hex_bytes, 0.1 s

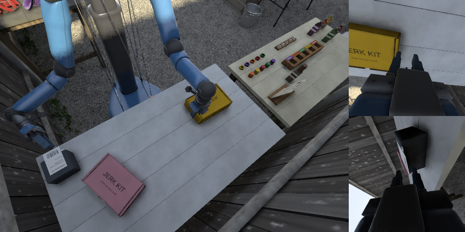R -548 808 206, 76 23 -61, -14 97 19, 29. L 176 760 387, -1 100 2, -84 0 -54, 32. Base. Camera 893, 7 90 43, 100 -8 0

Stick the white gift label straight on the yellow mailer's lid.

8137FE850800800800B00800800800800800800A89800800800
